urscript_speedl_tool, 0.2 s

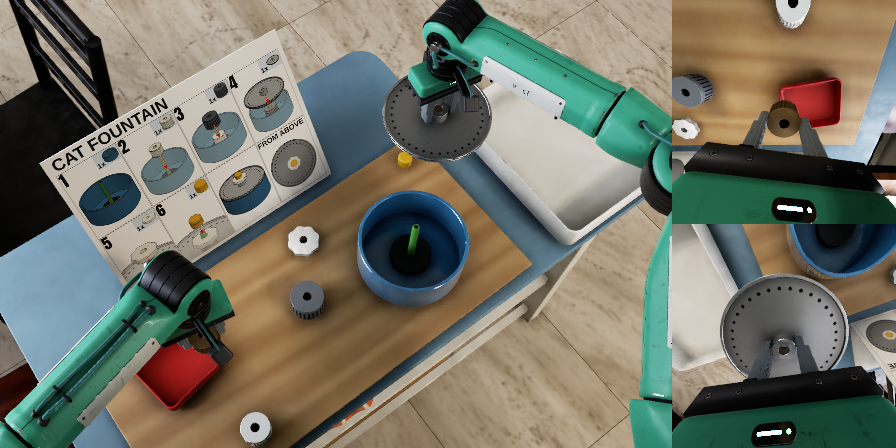R 167 1076 721, 0 100 -1, -90 0 -44, 33. L -209 1133 352, 0 100 0, -90 0 -44, 46. Base. Camera 2045, 0 90 43, 100 0 0

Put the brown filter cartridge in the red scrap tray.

speedl(in_tool([0.000, 0.002, -0.001, 0.00, 0.00, 0.00]), a=5) # right
rq_move(252) # right
speedl(in_tool([0.004, 0.178, 0.083, 0.00, 0.00, 0.00]), a=5) # left
rq_move(172) # left
set_base([0.000, 0.000, 0.00])
